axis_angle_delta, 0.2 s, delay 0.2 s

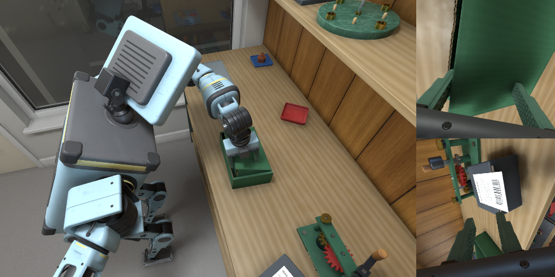R 368 -546 143, 80 30 -52, -49 -18 -85, 31. L 509 -128 102, 16 -9 -98, 98 -7 16, 81. Base. Camera 286 -560 816, 14 62 -77, 97 -26 -4

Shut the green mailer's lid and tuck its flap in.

right position: 0.2 -0.1 -0.6; rotation: 0.26 -0.96 -0.09 1.6
left position: -0.4 0.0 0.0; rotation: 0.05 1.00 0.01 1.8; gripper: 8.0
base: 0.0 0.0 0.0
